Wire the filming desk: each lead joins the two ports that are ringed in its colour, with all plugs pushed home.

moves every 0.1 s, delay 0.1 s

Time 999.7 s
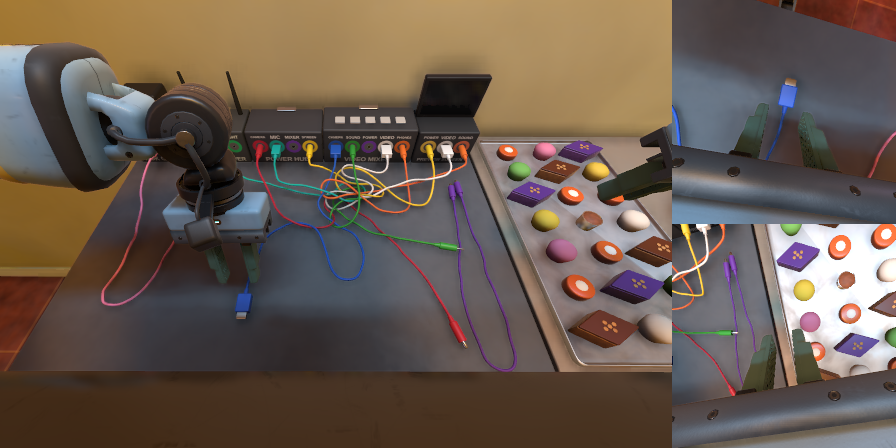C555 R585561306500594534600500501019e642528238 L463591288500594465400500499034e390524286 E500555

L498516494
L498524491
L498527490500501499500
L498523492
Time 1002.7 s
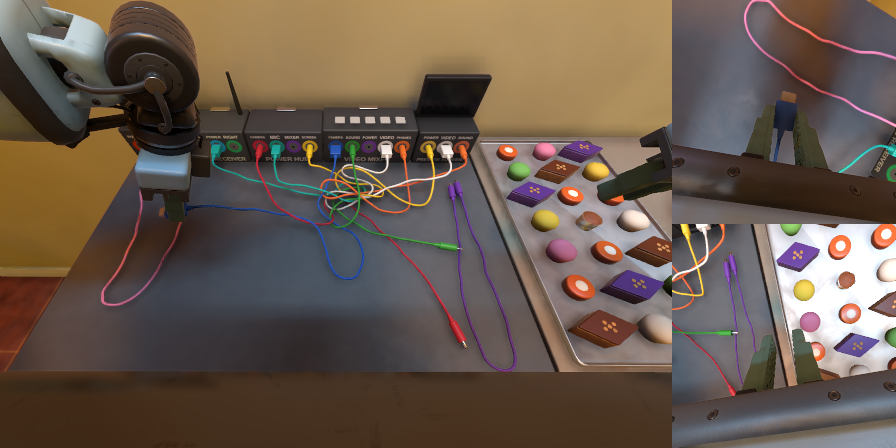C555 R585561306500594534600500501019e642528238 L436579313466594496490501600021e386517281 E500555

L480499528501536500500e485503489
L480500528500536501500e484504488
L480500528500536501500e484504487
L481500528500536501500e482505485
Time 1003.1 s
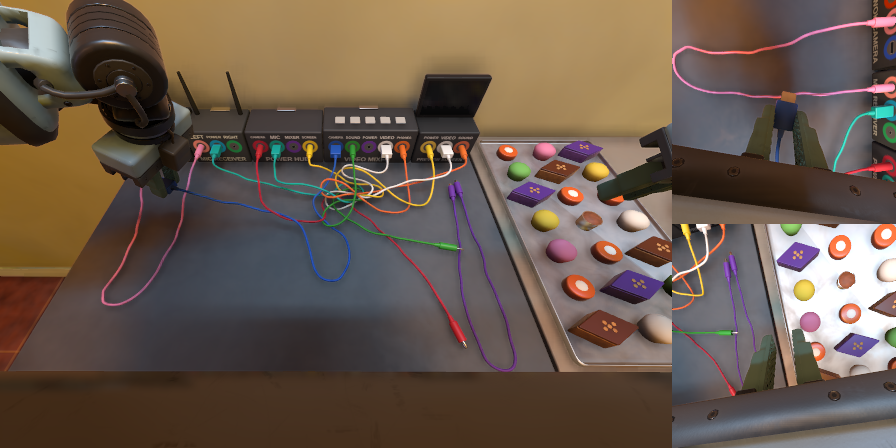C555 R585562306500594534600500501019e642528238 L428579325469594514542500591021e380519276 E500555

L481499528500536500500e482509485
L481501527500536500500
L481501527501536501500
L483504527500536501500
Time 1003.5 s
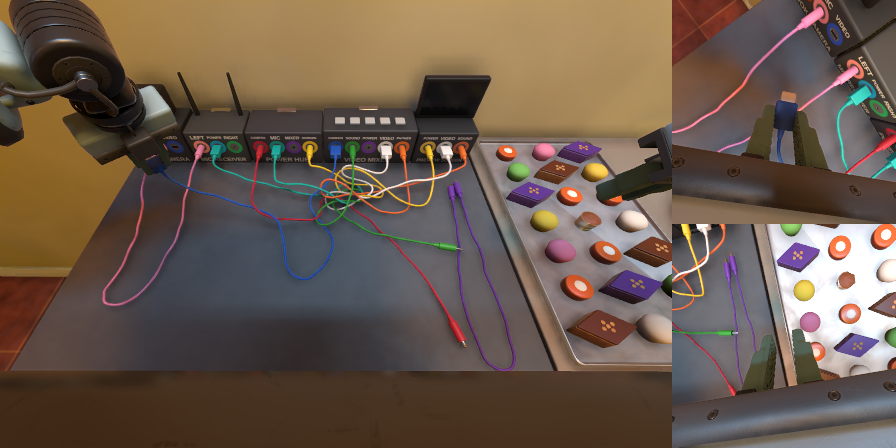C555 R585562306500594534600500501019e642528238 L420580337481594528583500557021e373523270 E500555

L483507529500537501500
L484514531500536500500
L486523531501529500500
L490529529501521500500
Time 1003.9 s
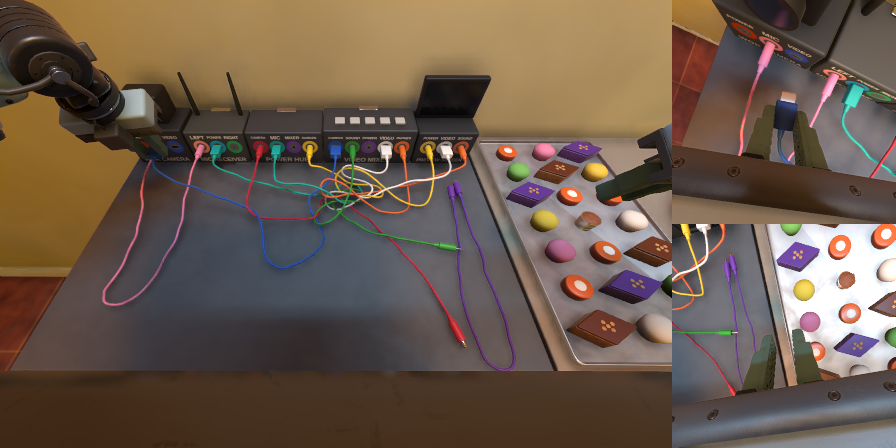C555 R585562306500594534600500501019e642528238 L413586350497594534599500511021e370529268 E500555

L495527522500512501500
L499520513
L500510505
L500503501
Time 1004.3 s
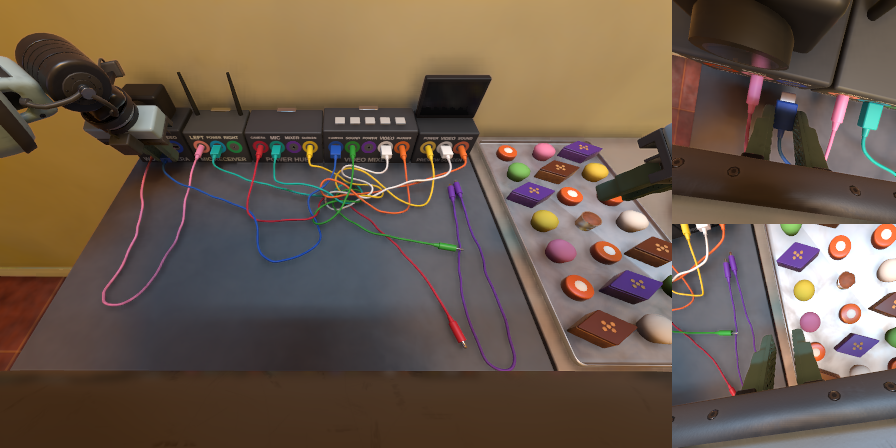C555 R585562306500594534600500501019e642528238 L411595357500594534600500500021e372532272 E500555

hold
hold
L501501502e501498501
L501501504e503497503
L501500505
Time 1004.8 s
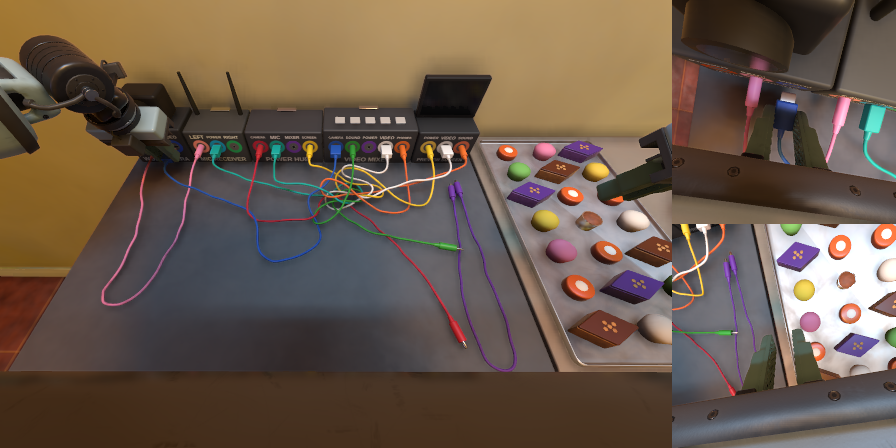C555 R585562306500594534600500501019e642528238 L412595357500594534600500500021e373531272 E500555

L500499506501501499500
L500502508
L500500510501500500500
L500500511
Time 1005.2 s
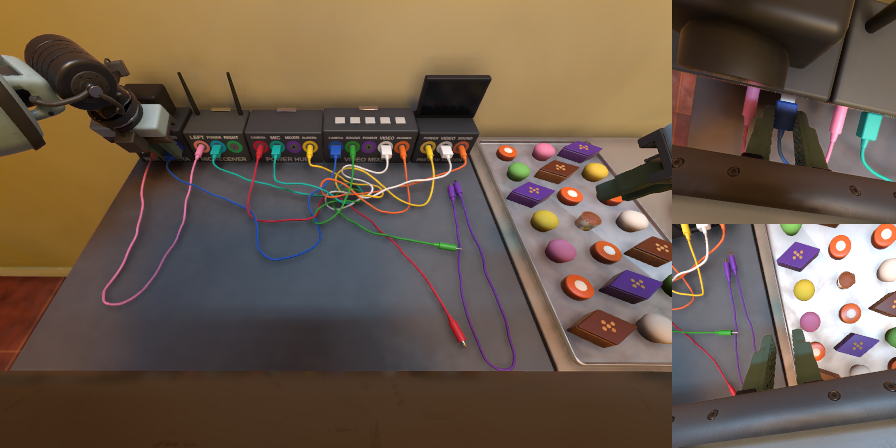C555 R585562306500594534600500501019e642528239 L412595360500594535600500499021e375532274 E500555

L500500512502500500500
L500500513503500500500
L500500512504500500500
hold
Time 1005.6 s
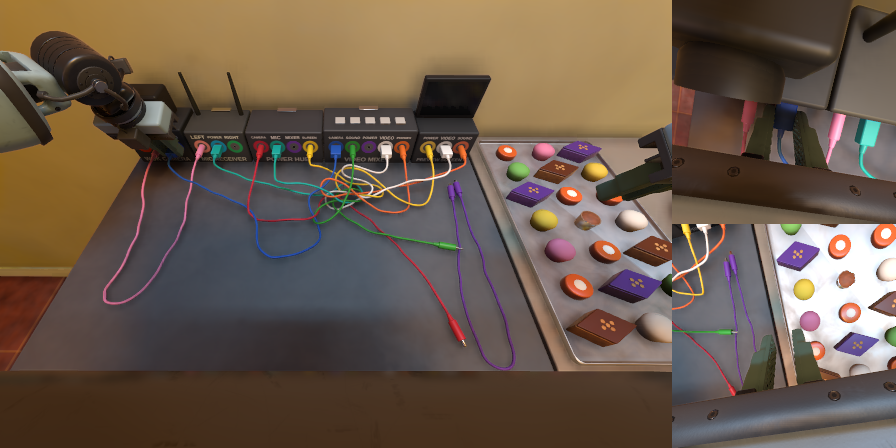C555 R585562306500594535600500501019e642528239 L412595362500594534600500499021e376532276 E500555

hold
hold
L500500506502499500500
L500500501501499500510
L500500500501500500506
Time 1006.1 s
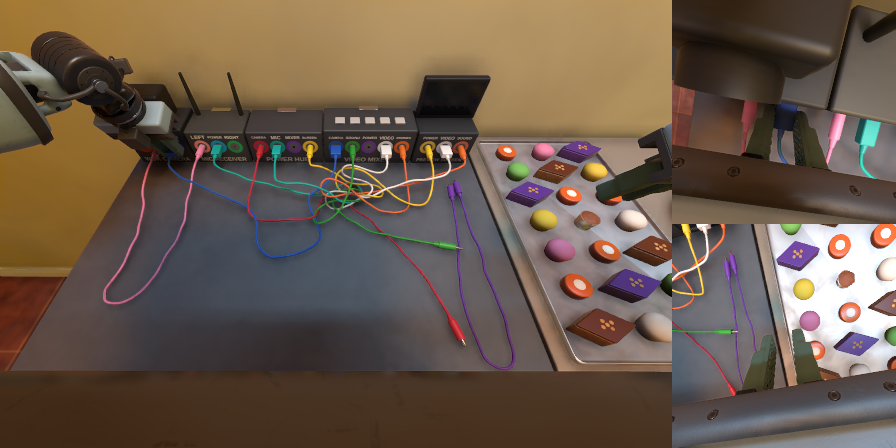C555 R585562306500594535600500501019e642528239 L412595361500594534600500499022e375532275 E500555

L500501499501500500500
L500499499
L500498499
L500492497
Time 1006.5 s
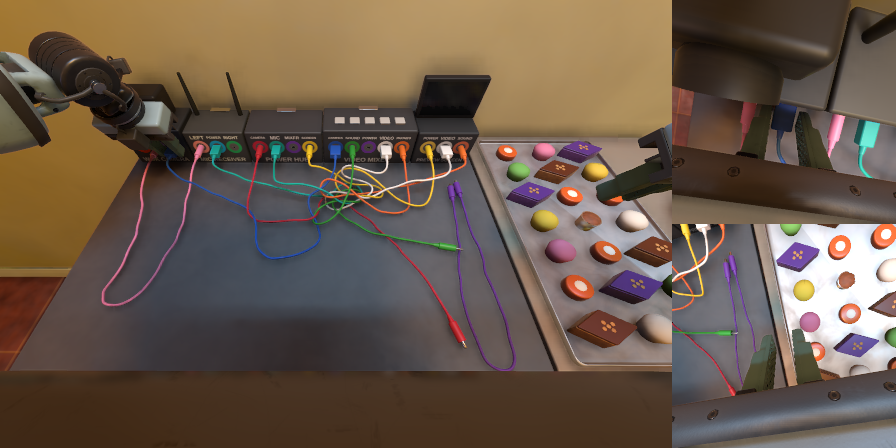C555 R585562306500594534600500501019e642528238 L412595361500594535600500499027e375532275 E500555

L502484494
L510474488500498500500
L519470483500494500497
L533477481500484500500e508484507
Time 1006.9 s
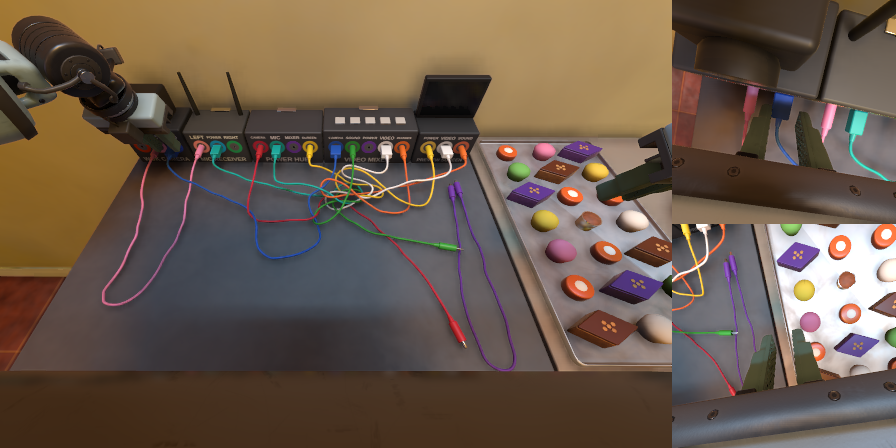C555 R585562306500594534600500501019e642528238 L414587357499594535600500502027e374528273 E500555

L543488482499475499500e520485517
L543494484499468499500e526487522
L537496486500464500500e529490523
L532495487500463500500e531490522
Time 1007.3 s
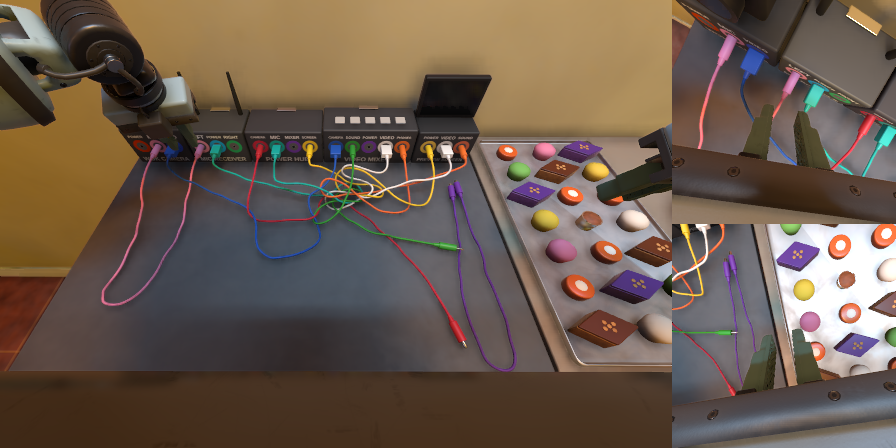C555 R585562306500594534600500501019e642527238 L431581350486594532592500540024e384522281 E500555

L529496487500463499500e533490521
L528497487499463499500
L528497487499463499500
L528498487500463499500
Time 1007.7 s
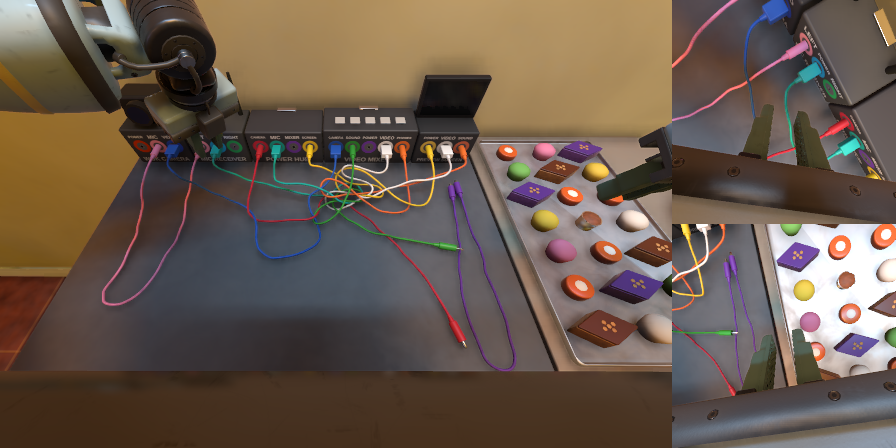C555 R585562306500594534600500501019e642528238 L443579344472594520558500582024e398520290 E500555

L529497487500463500500
L529497486500463500500
L530498486500463499500e531499510
L530499486500464499500e532491507
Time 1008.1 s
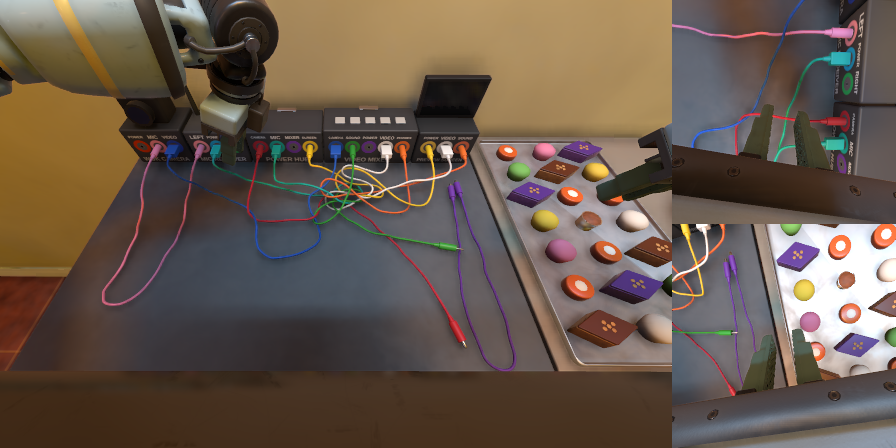C555 R585562306500594534600500501019e642528238 L457578338466594500499500600024e412519295 E500555

L530499487500464500500e531491505
L531498487500463500500
L531499487500463499500
L531499487500463499500
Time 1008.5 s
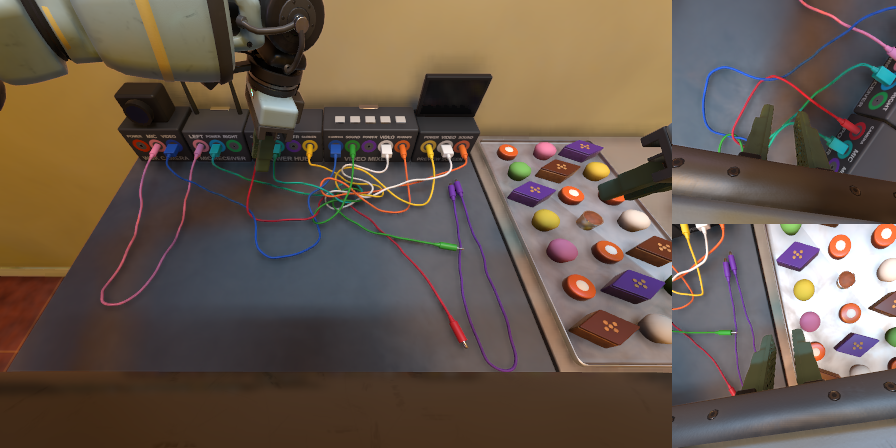C555 R585561306500594534600500501019e642527238 L469577333469594484454500589024e424517297 E500555

L532501487500463500500
L532501487500464500500
L533501488500464499500
L533501489500463499500
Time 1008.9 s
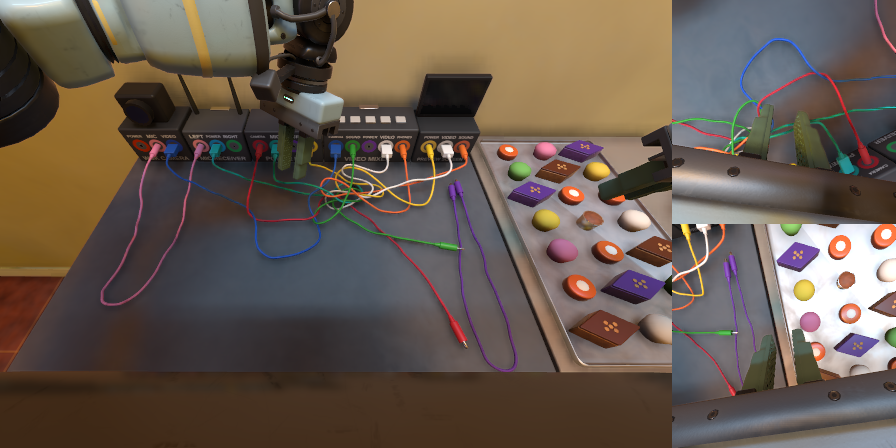C555 R585561306500594534600500501019e642527238 L483577327482594471414500552024e430519299 E500555

L532502489500463500500e508498500
L533502489500463500500
L533501490500463500500
L533503490499463499500
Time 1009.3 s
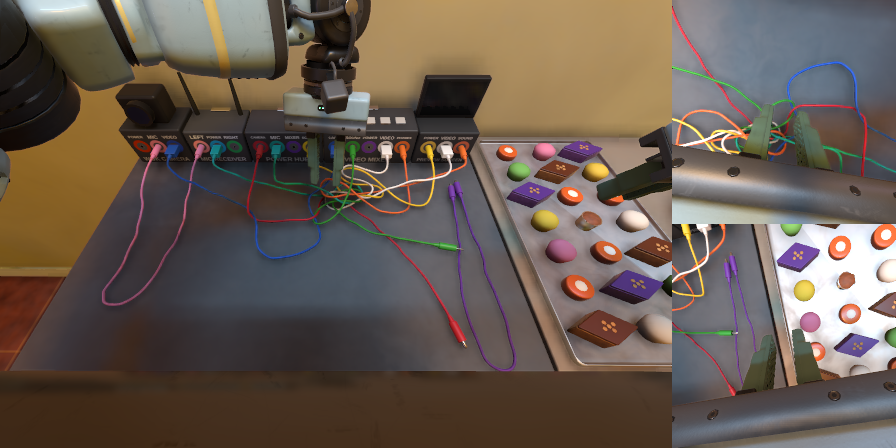C555 R585562306500594534600500501019e642528238 L497578323500594466400500499024e433520299 E500555

L533502491500463499500
L533503491500463500500
L533503491500463500500
L533503491500463499500
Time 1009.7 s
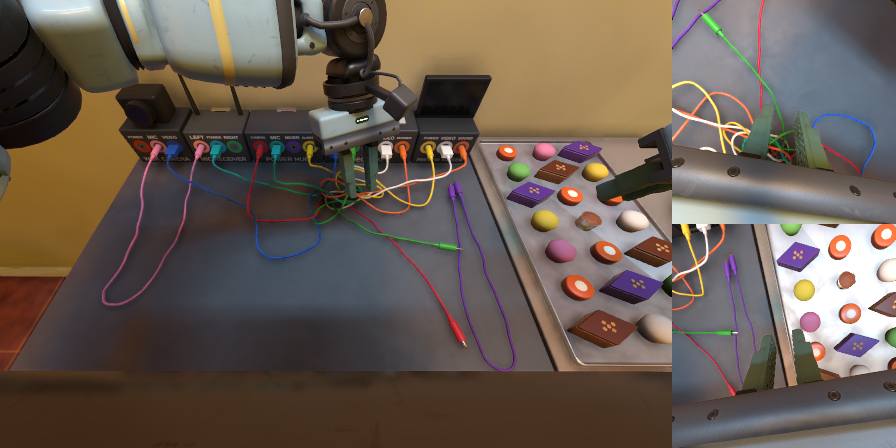C555 R585562306500594534600500501019e642528238 L512580319518594471415499447024e434518298 E500555

L534503492500463499500
L537504491500463500500e517484495
L542505489500465500500e526480492
L544512487499470499500
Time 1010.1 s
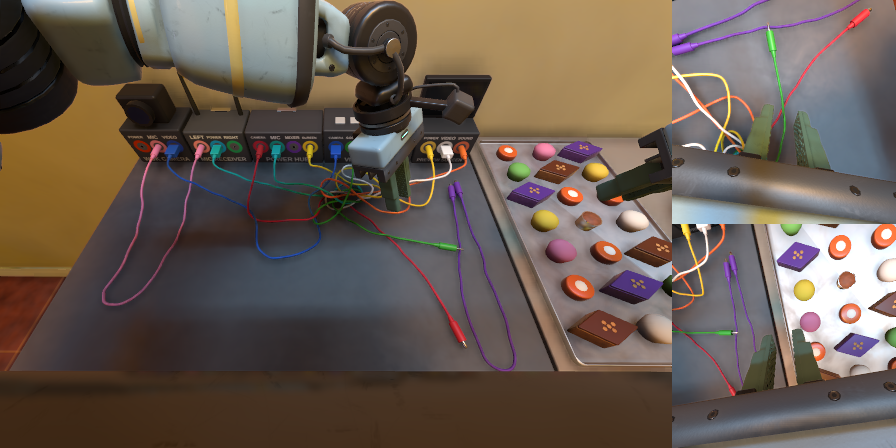C555 R585562306500594534600500501019e642528238 L527581315530594485455500411024e442511296 E500555

L541519489499477499500
L529523493500487500500
L516521497500494500500
L506513498
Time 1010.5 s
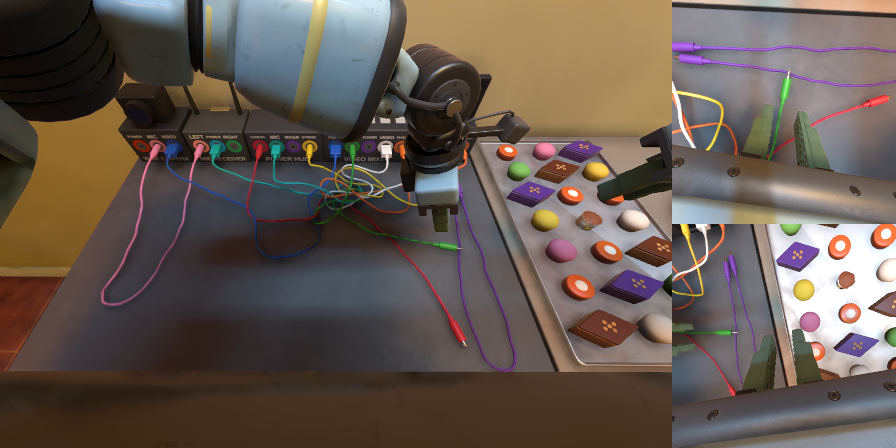C555 R585561306500594534600500501019e642528238 L542589311533594493481500402024e454512295 E500555

L501505500
hold
hold
L502507499
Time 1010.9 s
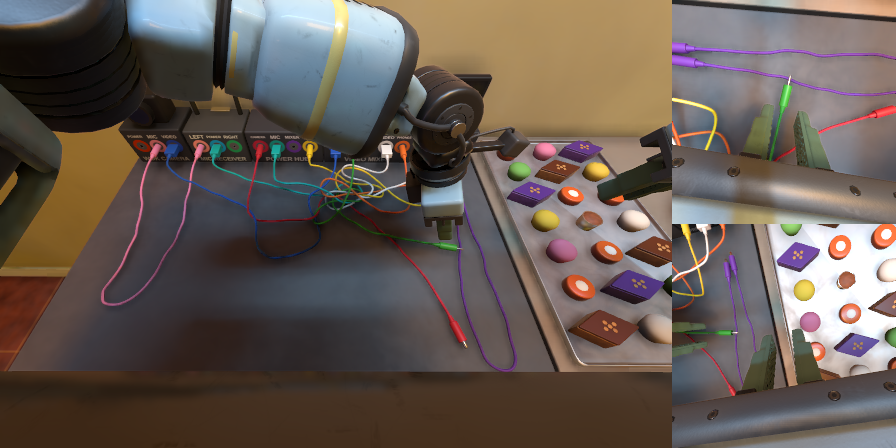C555 R585561306500594534600500501019e642528238 L543591311534594494482500402024e454513295 E500555

L505515498500501500500
L508524497500502500500
L509527498
L508523498501501500500
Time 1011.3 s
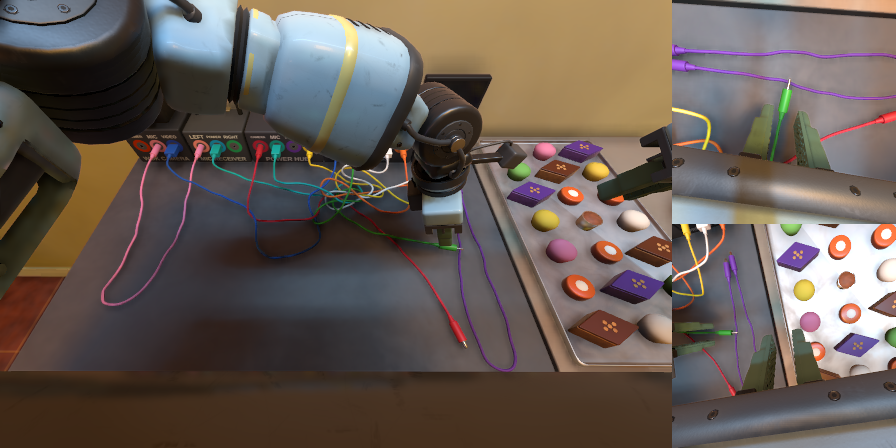C555 R585561306500594534600500501019e642528238 L545599310534594493481499402024e458518295 E500555

L505515499e506513502
L502507499
hold
hold
